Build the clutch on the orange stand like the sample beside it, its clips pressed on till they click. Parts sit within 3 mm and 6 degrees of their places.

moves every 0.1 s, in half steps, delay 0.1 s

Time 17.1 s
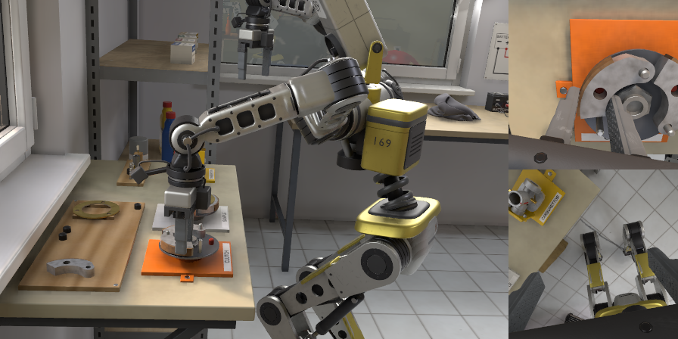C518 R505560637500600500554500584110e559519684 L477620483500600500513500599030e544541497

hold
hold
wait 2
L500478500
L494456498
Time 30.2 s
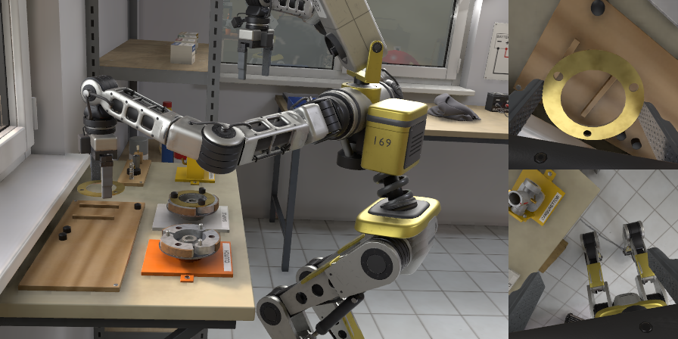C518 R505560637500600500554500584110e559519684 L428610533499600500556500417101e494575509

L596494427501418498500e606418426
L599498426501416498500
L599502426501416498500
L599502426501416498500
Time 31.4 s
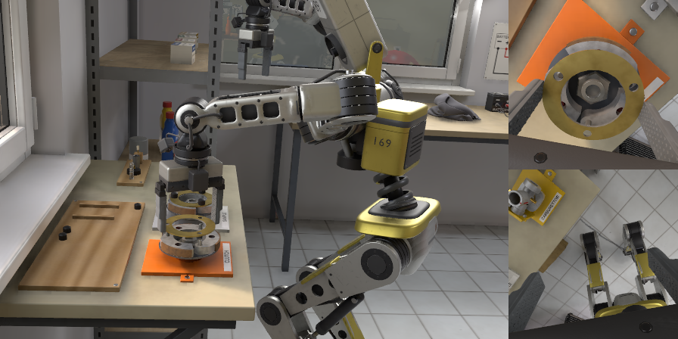C518 R505560637500600500554500584110e559519684 L478614495500600501586500551101e550546495

L500500500498500499500
hold
hold
L500500500
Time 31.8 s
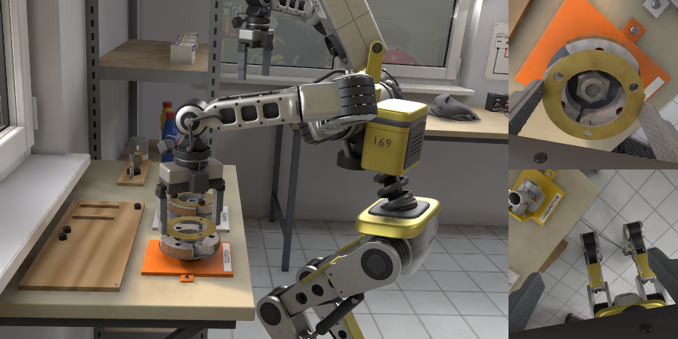C518 R505560637500600500554500584110e559519684 L478614495500600500586500551101e549546495

L500504500
L500508500
L500510500
L500510500
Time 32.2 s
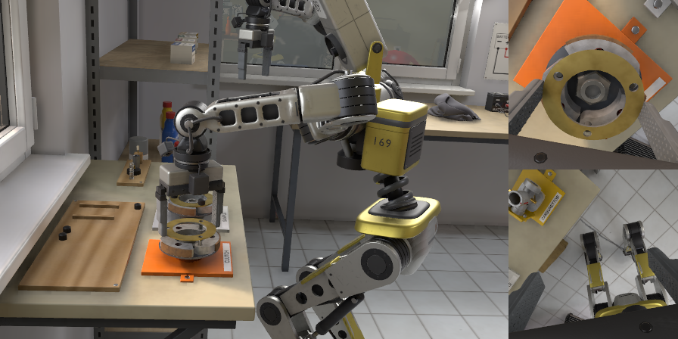C518 R505560637500600500554500584110e559519684 L479616495500600500586500551101e549547495

L500510500
L500510500
L500510500500502500510
hold
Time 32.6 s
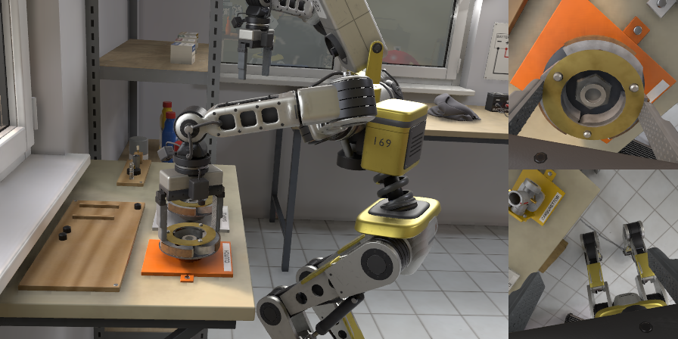C518 R505560637500600500554500584110e559519684 L478618495500600500586500550110e549547495

hold
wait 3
L499480502
L495460508500498500500
L477454535500490500500
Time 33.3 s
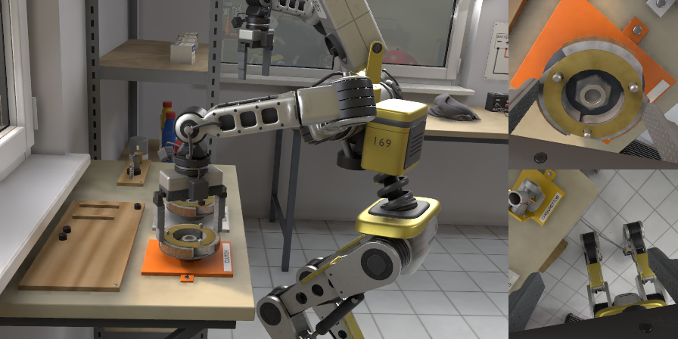C518 R505560637500600500554500584110e559519684 L478615495500600500586500550110e549546495

L457460565500484500484
L442478589500480500500e436504499
L435496599500478500483
L431504601500478500500
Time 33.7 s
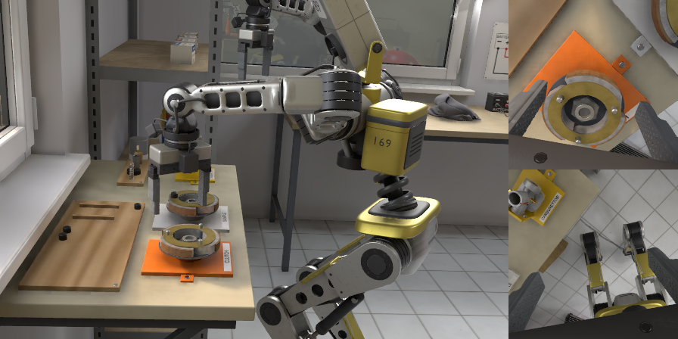C518 R505560637500600500554500584110e559519683 L468608510500600499579500561081e536546495

L430504602502476501485
L432504604502476501500
L433506602500476500484
L436514597500478500500
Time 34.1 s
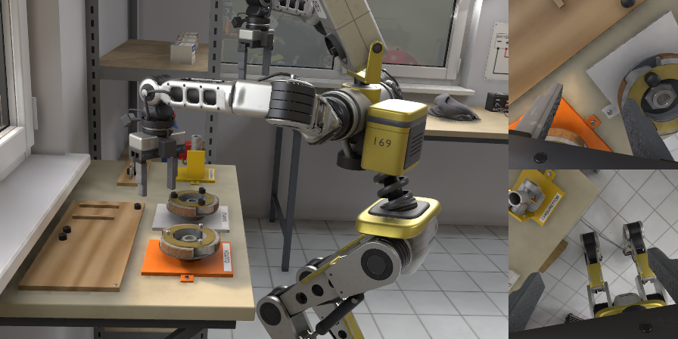C518 R505560637500600500554500584110e559519683 L453609533500600500568500574050e513556499

L441522586502480501500
L464532555502488501500
L484538525502494501500
L495524508
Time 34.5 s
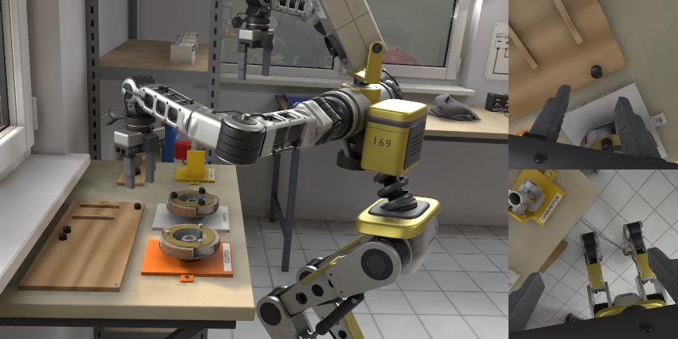C518 R505560637500600500554500584110e559519683 L443615548501600500558500581048e499573505

hold
hold
L501500498
hold
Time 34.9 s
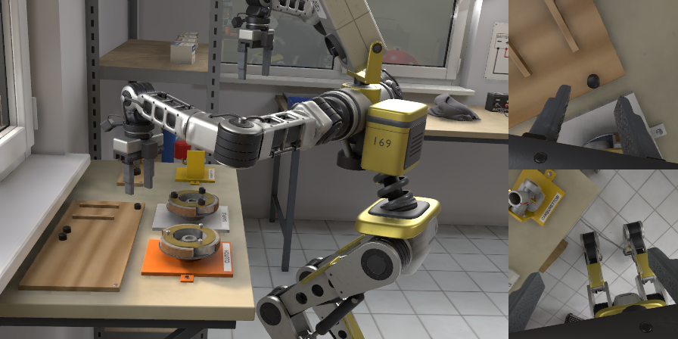C518 R505560637500600500554500584110e559519683 L443617549500600500558500582048e499573505

L500502500500500500487
L498514503
L495530504500500500492
L496536502
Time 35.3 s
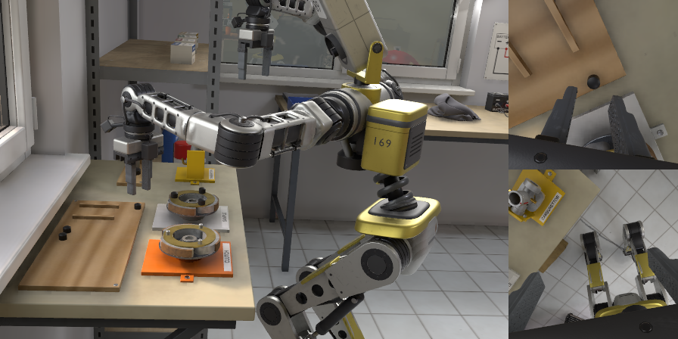C518 R505560637500600500554500584110e559519683 L442619549500600500558500582028e499573505

L497536501
L499530502
L499524502
hold
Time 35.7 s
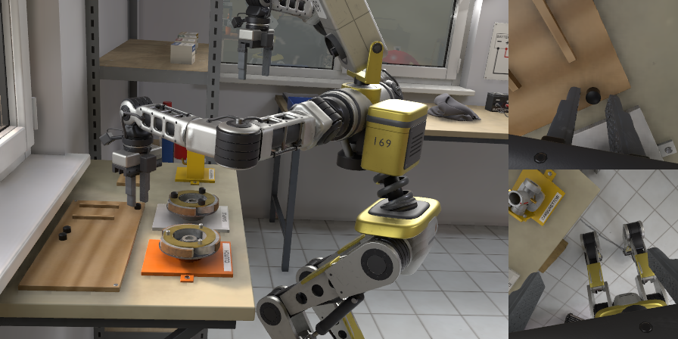C518 R505560637500600500554500584110e559519683 L442626549500600500558500582029e499574505

L500504500
hold
L500500500500500500472
hold
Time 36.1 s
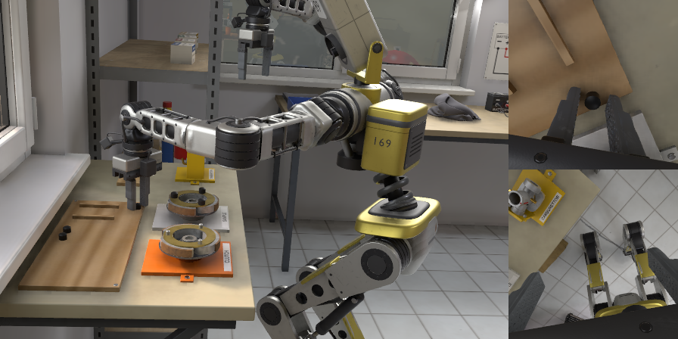C518 R505560637500600500554500584110e559519683 L442628549500600500558500582017e499574505

hold
hold
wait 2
L500478500
L501454498
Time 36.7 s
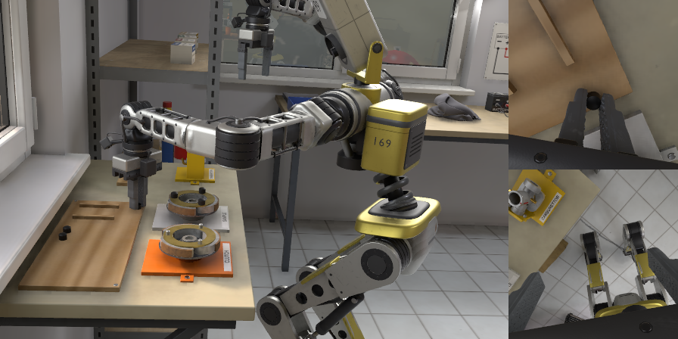C518 R505560637500600500554500584110e559519683 L442626549500600500558500582015e499574505

L509426489
L523412477
L545434450e556426470
L566470429498502499500e592400462
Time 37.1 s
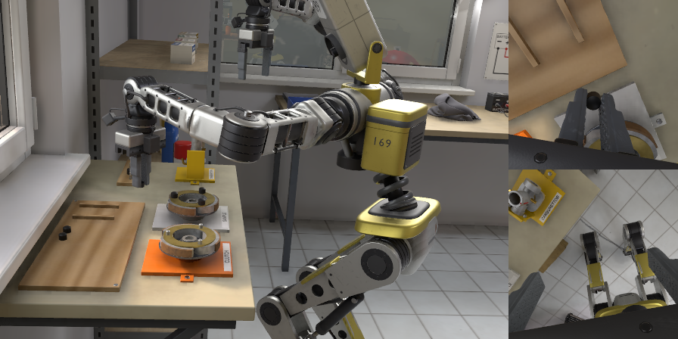C518 R505560637500600500554500584110e559519683 L447610543500600500558500582015e505564501

L578492415e616402466
L583498411e621424477
L585498407
L585500407
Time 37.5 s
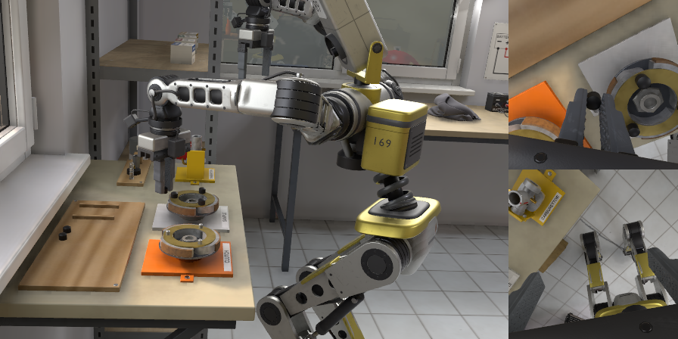C518 R505560637500600500554500584110e559519684 L465609524500600500558500581015e531547496

L581502410
L578504415
L559512436
L534524463
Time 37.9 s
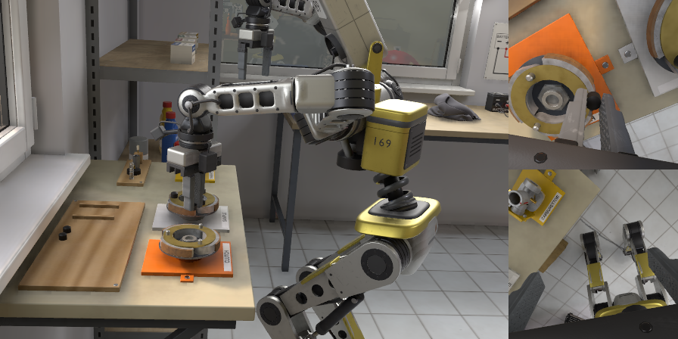C518 R505560637500600500554500584110e559519683 L481610506500600500558500581015e552544496

L514520483
hold
L500500500
hold
hold
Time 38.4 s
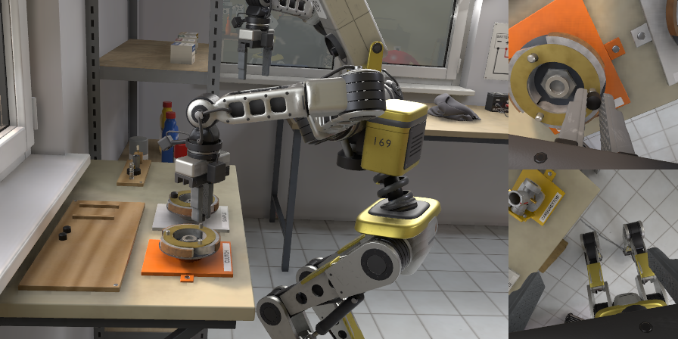C518 R505560637500600500554500584110e559519683 L483613504500600500558500581015e553544496

L500504500
L500510500
L500514500
L500516500
L500518500
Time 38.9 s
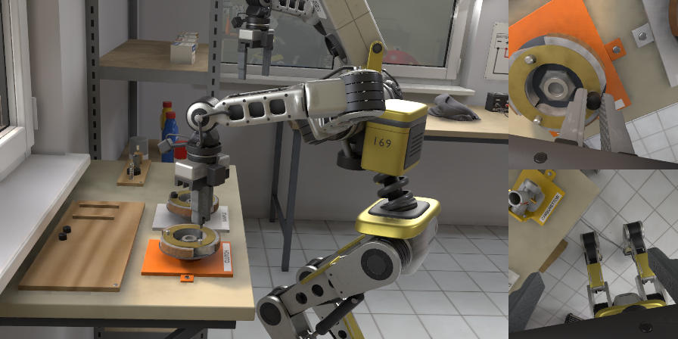C518 R505560637500600500554500584110e559519683 L483615504500600500558500581015e553545496

L500520500
L499518502
L500524500
L500528500
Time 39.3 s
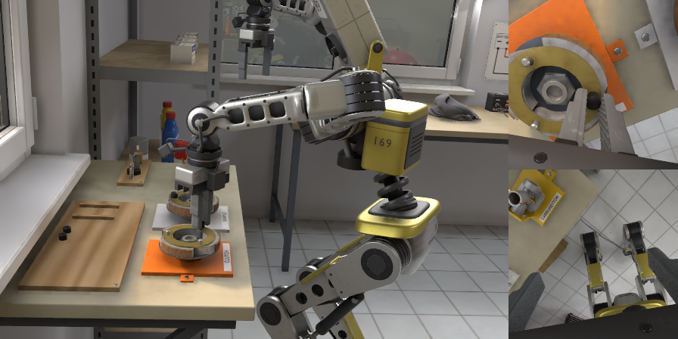C518 R506560637500600500554500584110e559519684 L483617504500600499558501582015e552545496

hold
L500524500501500498500
hold
hold
L500512500
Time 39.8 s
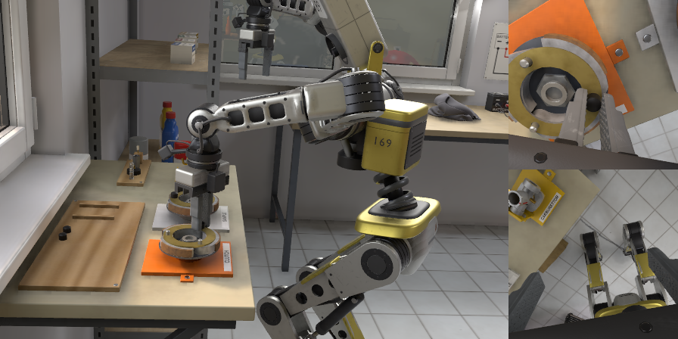C518 R506560638500600500554500584110e559519684 L483618504499600499558501582015e552545496

L502504501
L502500501
L500496500
hold
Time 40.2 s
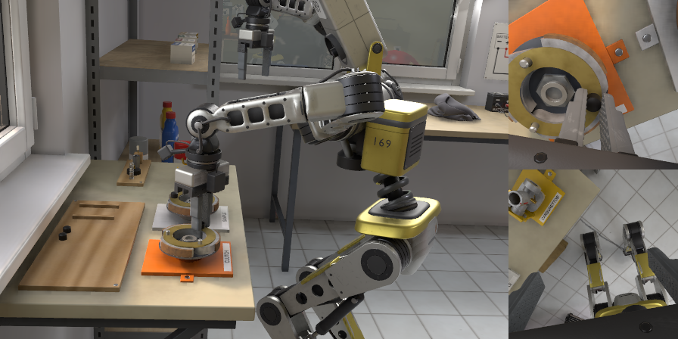C518 R505560637500600500554500584110e559519683 L483618504500600500558500582015e552545496

hold
L500500500
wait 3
L500500500500500500512
hold
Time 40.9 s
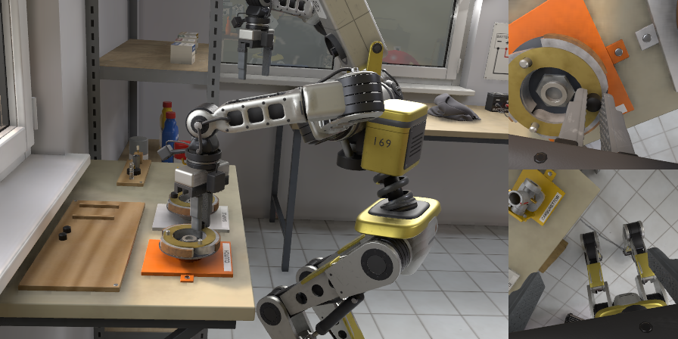C518 R505560637500600500554500584110e559519683 L483618504500600500558500582015e552545496

hold
hold
L500492500
L497472501500498500500
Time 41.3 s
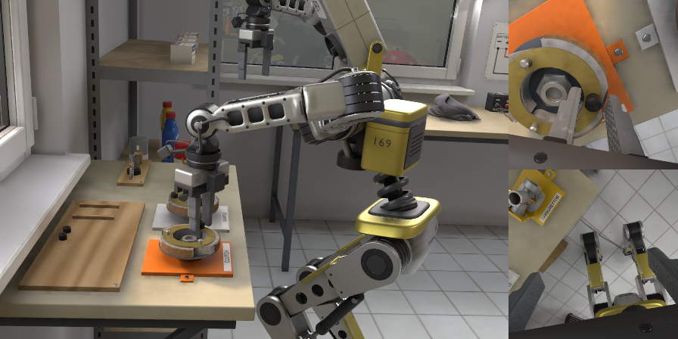C518 R505560637500600500554500584110e559519683 L483617504500600500558500582027e552545496

L482458502502494501500
L448460506502486504500
L419472511502476504505
L404488511502472504500
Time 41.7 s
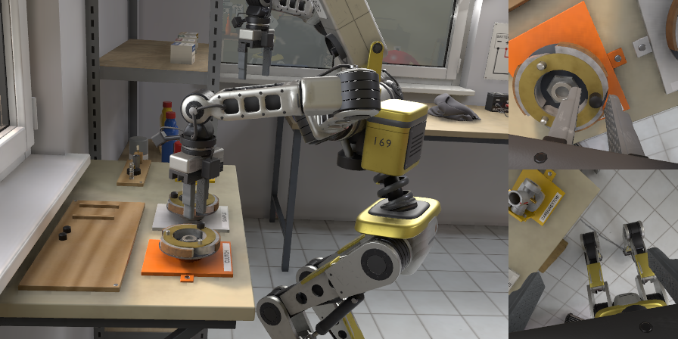C518 R505560637500600500554500584110e559519683 L478610505499600501553500585027e549544496

L399500512504470505509
L397504511503468507500
L395504510500468507505
L395502510500470507500
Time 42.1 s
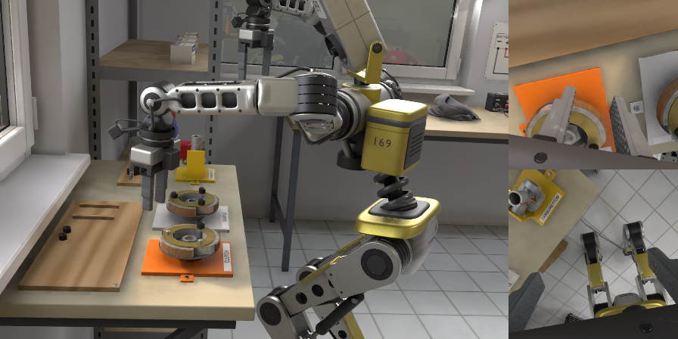C518 R505560637500600500554500584110e559519683 L453609508495600502530500595043e524549496

L394502512500470507505
L394502512500470507500
L395506510499470509500
L403514506499472509500
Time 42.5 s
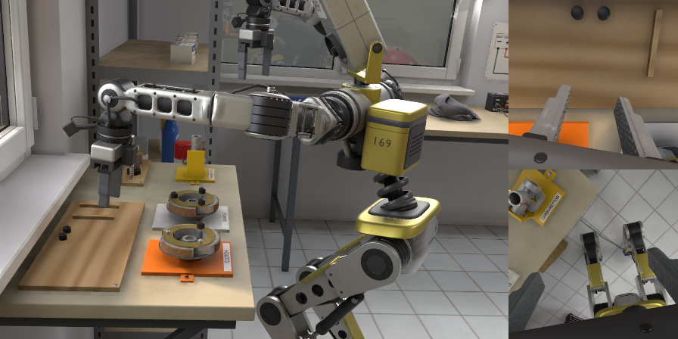C518 R505560637500600500554500584110e559519683 L430609510490599501508500600048e504565502

L418524504498476506500
L449534505498484503500
L478534505498492503500
L494518498
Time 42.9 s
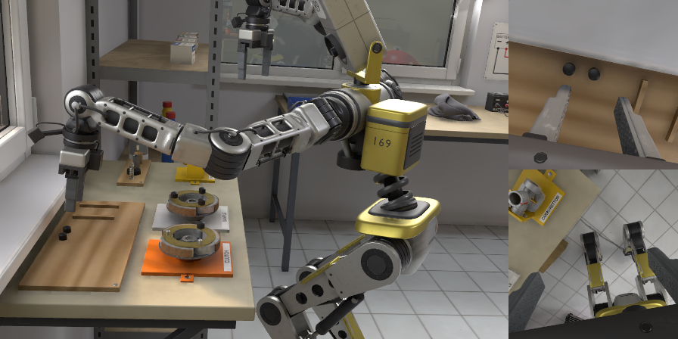C518 R505560637500600500554500584110e559519683 L416615512487599499492500600048e493581511

hold
hold
hold
L491516499500500500483
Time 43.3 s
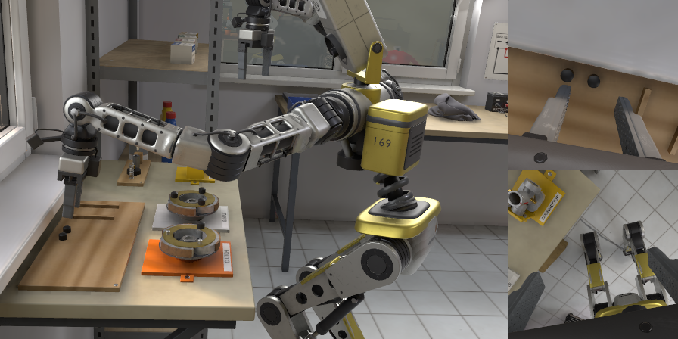C518 R505560637500600500554500584110e559519683 L415617512486599499492500600048e493581510

L484532499500500500476
L486538500
L493534500
L497530498
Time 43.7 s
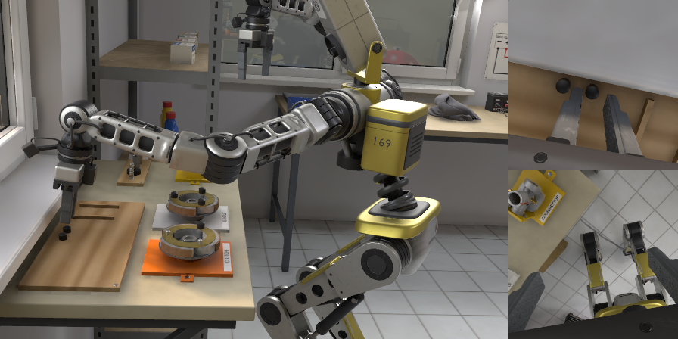C518 R505560637500600500554500584110e559519683 L413623512486599499492500600024e491584512

L498524499
L500512500
hold
hold
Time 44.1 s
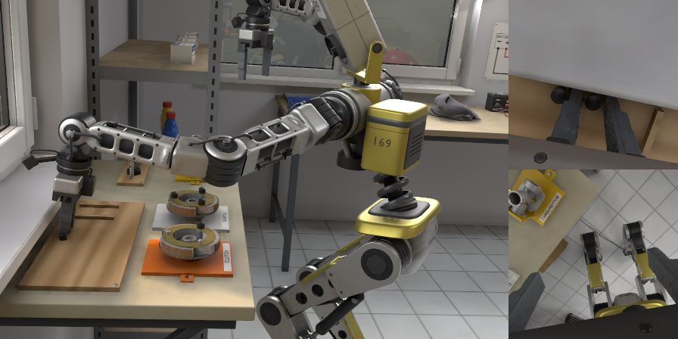C518 R505560637500600500554500584110e559519683 L413627511486599499492500600024e492584512

L500500500500500500476
hold
hold
hold
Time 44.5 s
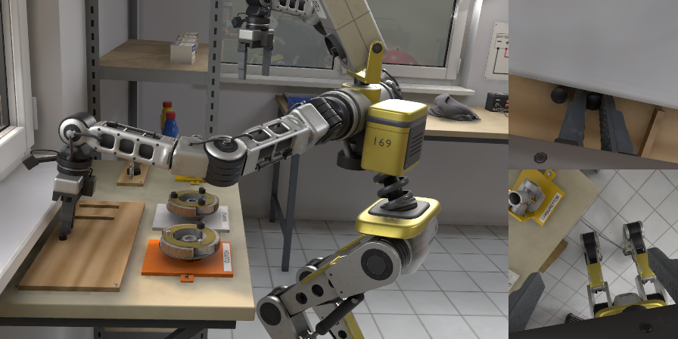C518 R505560637500600500554500584110e559519683 L413627511486599499492500600015e492584512

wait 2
L500478500
L503454499
L515426495
L529412488
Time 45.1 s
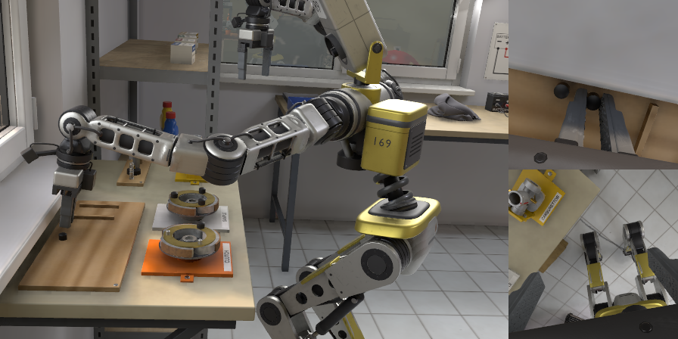C518 R505560637500600500554500584110e559519683 L413621511486599499492500600015e492582512

L550434478
L569472476e584400431
L580490476501502498500e600374443
L605498464e617382453
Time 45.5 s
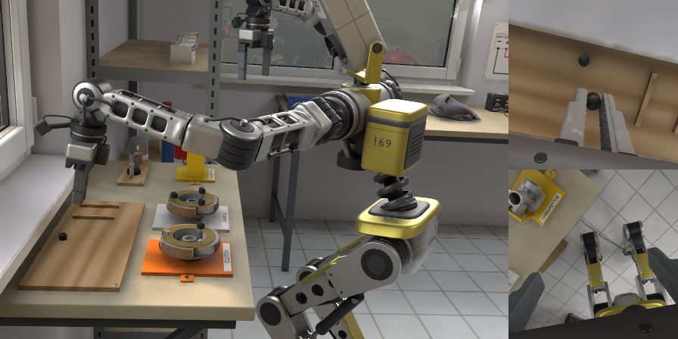C518 R505560637500600500554500584110e559519683 L424609507485599498493501600015e506563501

L620500457e620412467
L621504458e621440477
L621504458
L621500458
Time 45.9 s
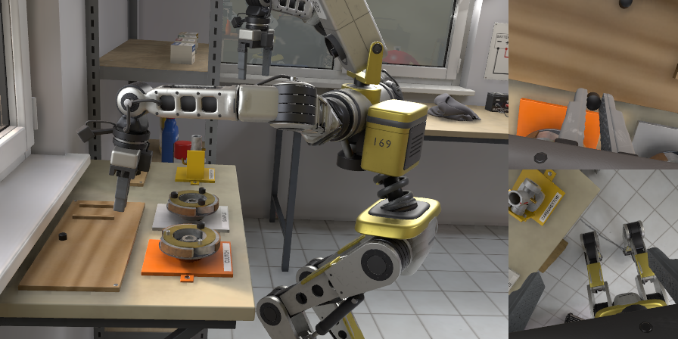C518 R505560637500600500554500584110e559519683 L450609498486599499492500600015e533548495

L621500458
L616502459
L606506462
L577518474
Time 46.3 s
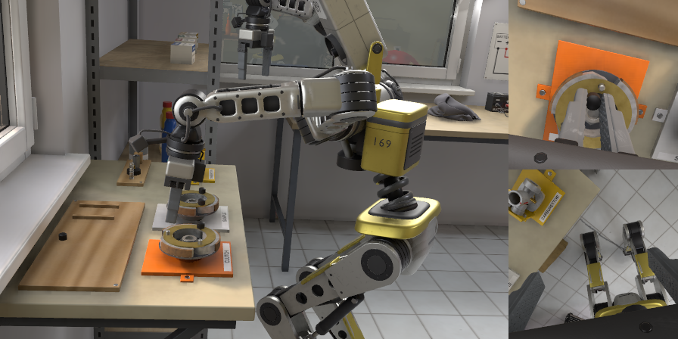C518 R505560637500600500554500584110e559519683 L473609490485599499492500600015e552545496

L543526485
L517518492
hold
hold
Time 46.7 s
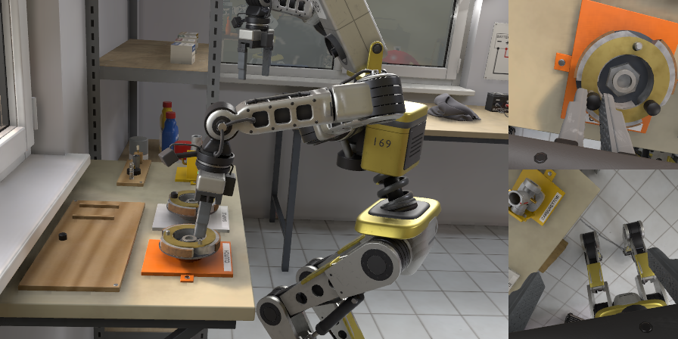C518 R505560637500600500554500584110e559519683 L484613486486599499492500600015e562546498

hold
hold
L498506499
L498510499
L500514500
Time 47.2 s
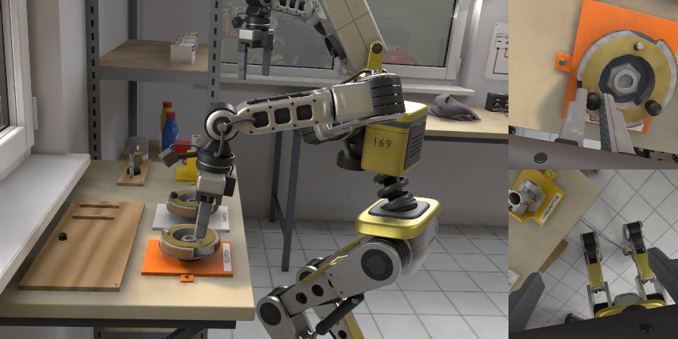C518 R505560637500600500554500584110e559519683 L484614486486599499492500600015e562546497

L500516500
L500518500
L500520500
L500520500
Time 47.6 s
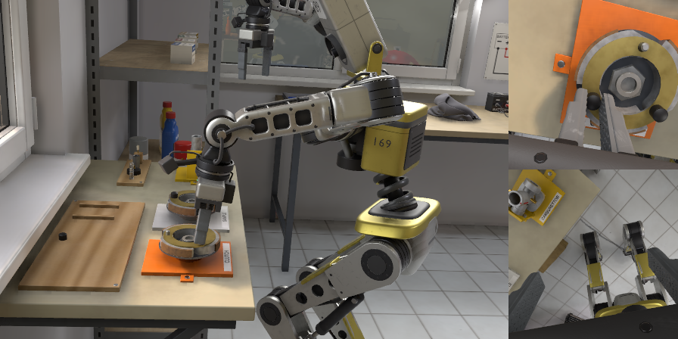C518 R505560637500600500554500584110e559519683 L484617486486599499492500600015e561547497

L500524500
L500526500
L500528500
hold
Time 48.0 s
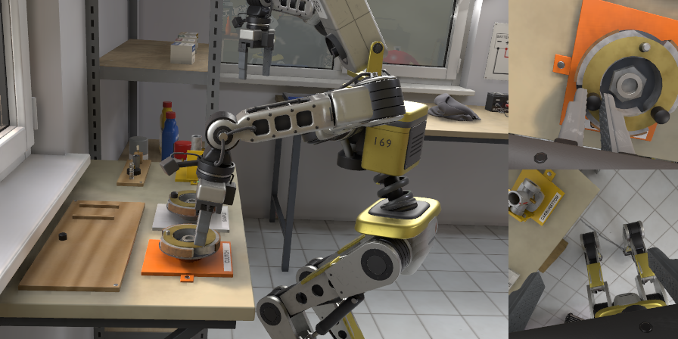C518 R506560638500600500554500584110e559519683 L484617486485599498492500600016e562547497

hold
L500514500
L500504500
L500500500
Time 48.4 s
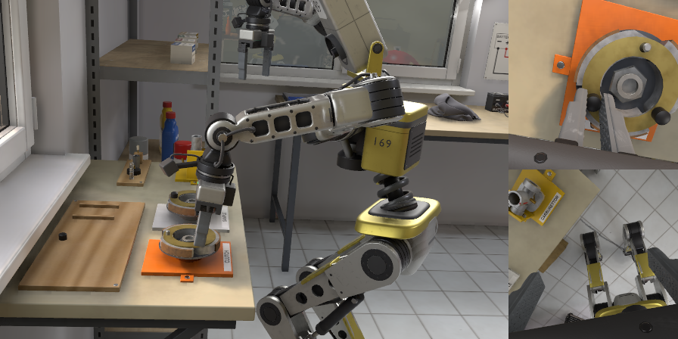C518 R505560637500600500554500584110e559519683 L484617486486599499492500600015e561547497

L500496500
hold
hold
L500500500
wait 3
L500500500500500500512
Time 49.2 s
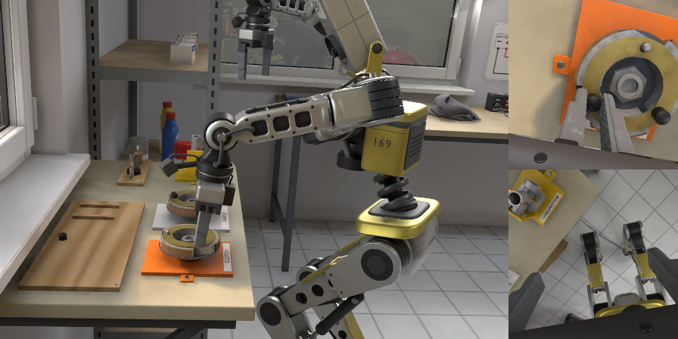C518 R505560637500600500554500584110e559519683 L484617486486599499492500600015e561547497

hold
hold
hold
L499492502
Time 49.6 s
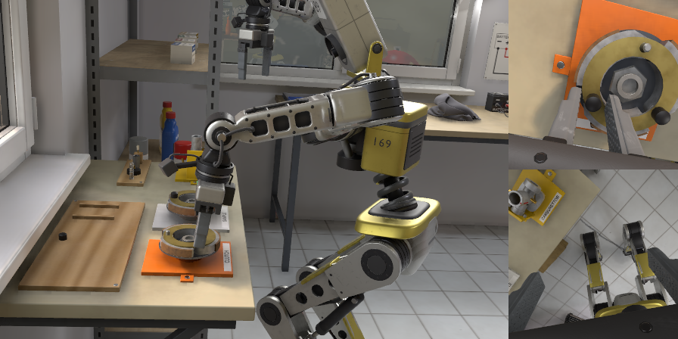C518 R505560637500600500554500584110e559519683 L484617486486599499492500600027e561547497

L496472502
L480458506500498500505
L446460513
L416474522500500500506
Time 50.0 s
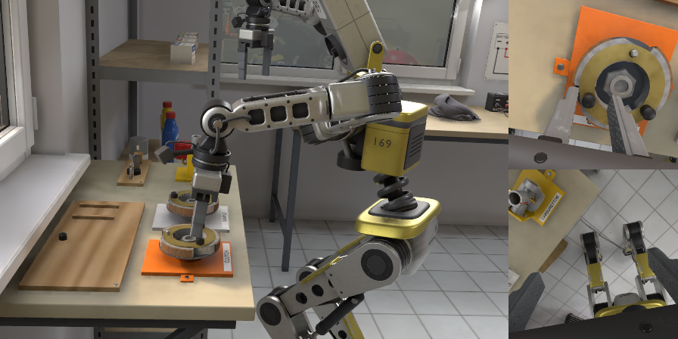C518 R505560637500600500554500584110e559519683 L478610487486599499491500600032e557545497

L403490524
L398500524500500500505
L397504526
L397504526500500500505
